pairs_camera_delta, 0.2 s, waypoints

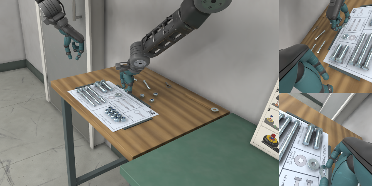R -57 -10 1168, -4 88 47, -35 -45 82, 13, tips 17 27 107, 18 65 108, 7 44 65, -10 42 58. L -289 -160 1228, -15 88 45, -99 -10 -13, 4, tips 15 -33 124, 16 -61 126, 6 -44 74, -10 -40 66. Base. Camera 568, 5 -89 -46

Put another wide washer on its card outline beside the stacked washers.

R: position x=-43 y=+4 z=-1 rotation rx=-0.6 ry=+1.6 rz=+1.6 grip=-2 thumb thumb_x=-1 thumb_y=+1 thumb_z=-1 index index_x=+0 index_y=-4 index_z=-1 middle middle_x=+0 middle_y=+0 middle_z=+1 ring ring_x=+0 ring_y=+0 ring_z=+2 | L: position x=+0 y=+0 z=+0 thumb thumb_x=+0 thumb_y=+0 thumb_z=+0 index index_x=+0 index_y=+1 index_z=+0 middle middle_x=+0 middle_y=+0 middle_z=+0 ring ring_x=+0 ring_y=-1 ring_z=-1 | base forward=+0 left=+0 turn_left=+0.0
